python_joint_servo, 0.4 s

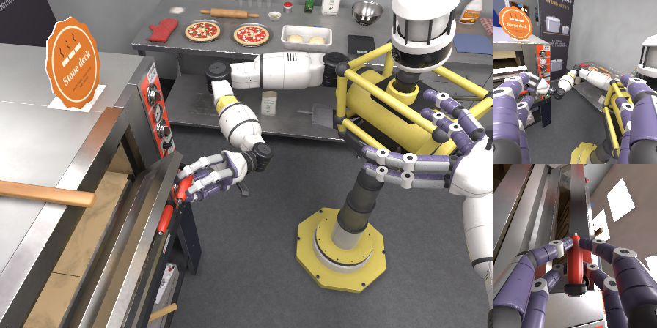R joints 87 37 -94 117 -25 -77 77, 881 -145 1250, 95 9 31, -33 33 89, 10, tips 32 -15 232, 29 21 233, -29 11 233, -29 -10 233. L joints 76 43 -8 114 -55 80 -80, 449 218 1528, 7 -98 -20, -98 -10 15, 202, tips 30 117 235, 29 -117 234, -29 -117 234, -29 117 234. Torso joints 588. Camera 1087 475 2109, -37 -52 -77, -81 58 0
right.servo_j([1.515, 0.645, -1.634, 2.046, -0.429, -1.343, 1.353])
right.gripper.move(0.010)
right.move_thumb(0.032, -0.015, 0.232)
right.move_index(0.029, 0.021, 0.233)
right.move_middle(-0.029, 0.011, 0.233)
right.move_ring(-0.029, -0.010, 0.233)
left.servo_j([1.327, 0.752, -0.134, 1.994, -0.962, 1.395, -1.398])
left.gripper.move(0.202)
left.move_thumb(0.030, 0.117, 0.235)
left.move_index(0.029, -0.117, 0.234)
left.move_middle(-0.029, -0.117, 0.234)
left.move_ring(-0.029, 0.117, 0.234)
torso.move(0.588)

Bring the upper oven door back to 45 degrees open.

right.servo_j([1.495, 0.630, -1.631, 2.070, -0.462, -1.417, 1.338])
right.gripper.move(0.027)
right.move_thumb(0.031, -0.028, 0.233)
right.move_index(0.029, 0.033, 0.234)
right.move_middle(-0.029, 0.027, 0.233)
right.move_ring(-0.029, -0.026, 0.233)
left.servo_j([1.327, 0.752, -0.133, 1.996, -0.961, 1.394, -1.398])
